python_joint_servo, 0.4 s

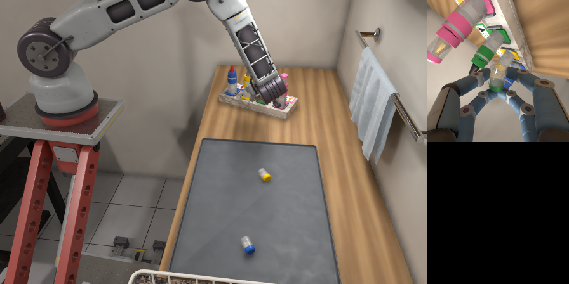R joints 75 62 91 79 66 79, 559 -523 140, 87 22 -45, -46 67 -58, 19, tips 18 -17 146, 18 19 146, -18 4 146, -18 -6 146. Torso joints 562. Base. Camera -582 -596 739, 78 17 -60, 20 -98 -1
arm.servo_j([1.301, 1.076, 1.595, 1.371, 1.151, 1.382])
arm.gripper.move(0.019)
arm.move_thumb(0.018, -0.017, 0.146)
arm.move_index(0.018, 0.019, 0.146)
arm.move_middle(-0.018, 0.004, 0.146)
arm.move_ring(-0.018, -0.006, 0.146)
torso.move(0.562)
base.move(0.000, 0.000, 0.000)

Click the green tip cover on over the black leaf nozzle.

arm.servo_j([1.280, 1.109, 1.745, 1.854, 1.343, 1.527])
arm.gripper.move(0.005)
arm.move_thumb(0.018, 0.004, 0.136)
arm.move_index(0.018, -0.012, 0.131)
arm.move_middle(-0.018, -0.027, 0.125)
arm.move_ring(-0.018, 0.023, 0.128)
